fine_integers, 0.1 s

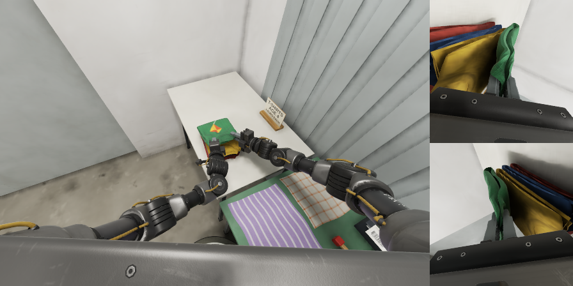R 674 -74 110, 65 69 -33, -33 -14 -93, 8. L 631 22 109, 93 9 -35, 34 14 93, 9. Base. Head 2 54. Camera 123 2 790, 59 2 -81, 3 -100 0
67376,-7365,11032,-17349,8420,-4111,808,63141,2218,10945,13077,16127,10103,889,0,0,0,348,9415

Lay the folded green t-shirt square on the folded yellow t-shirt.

66706,-7584,10166,-17436,8469,-4088,587,62468,1944,10017,13084,16189,10026,668,1,0,0,328,9410
